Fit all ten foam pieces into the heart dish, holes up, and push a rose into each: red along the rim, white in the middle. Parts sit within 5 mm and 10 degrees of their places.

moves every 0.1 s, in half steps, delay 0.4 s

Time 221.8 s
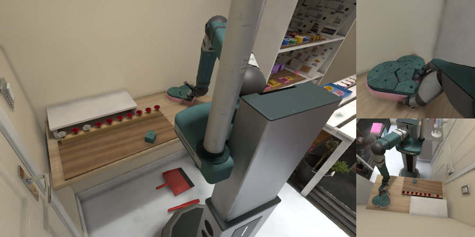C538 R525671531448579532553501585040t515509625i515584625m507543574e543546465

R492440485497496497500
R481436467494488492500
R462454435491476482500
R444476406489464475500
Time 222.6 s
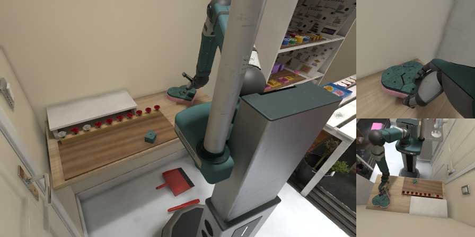C538 R520654522452585522543501590040t515509625i515584625m507543574e541529458

R432498392499444470500
R434498397502442473500
R437500400504442474500
R441502401506442475500
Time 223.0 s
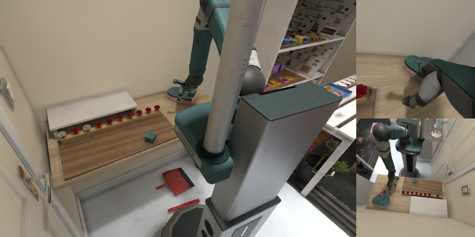C538 R508654498467594503509500600040t515509625i515584625m507543574e533520451

R442502404509440478500
R442500406511440478500
R444500406512440481500
R446500407514442483500
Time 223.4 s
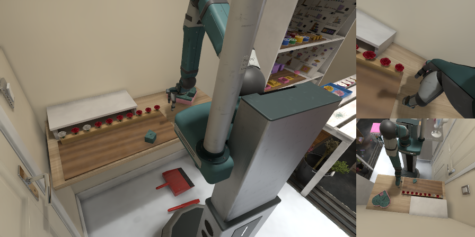C538 R497654478487599496469500595040t515509625i515584625m507543574e523515444

R448504406515440486500
R448506406517442486500
R451516409516446490500
R456526415513454494500
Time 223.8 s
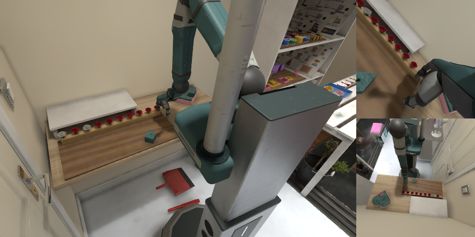C538 R487654460503600503433500574040t515509625i515584625m507543574e513513435

R467530433508468496500
R477526455503480499500
R486514477
R495506490
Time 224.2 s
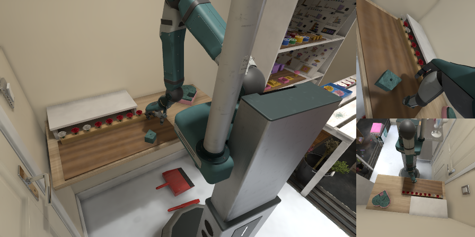C538 R478656442508598516410500543040t515509625i515584625m507543574e502514426

hold
hold
R498500499
hold
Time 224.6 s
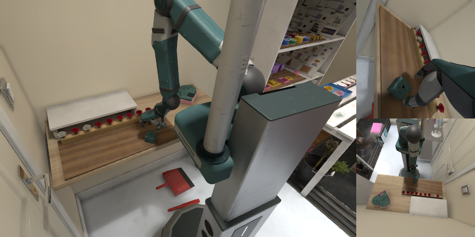C538 R474660435507598519405501531040t515509625i515584625m507543574e494519422

R500502500
R500514500
R502530501502500501500
R502538501
R500538500
R500534500500500500500
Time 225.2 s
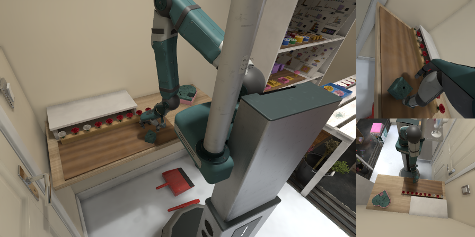C538 R474660435507598519405501532040t515509625i515584625m507543574e494519422

R500528500
R500516500
hold
hold
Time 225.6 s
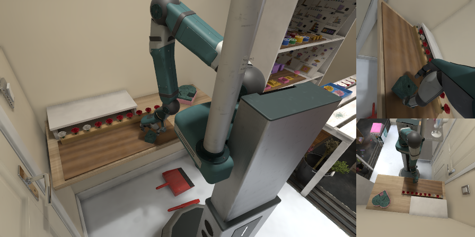C538 R474668435507598520405500531040t515509625i515584625m507543574e490529425

hold
Rt500512500i500488500
hold
Rt500511500i500488500
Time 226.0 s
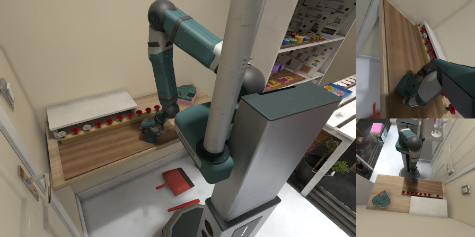C538 R474671435507598520405500531040t515509625i515584625m507543574e489531426

Rt500499500i500498500
Rt501500499i501497499m500500499
Rm500500498
R502500501497504501500t500504499i500496499
R501500503493510502500m500500498
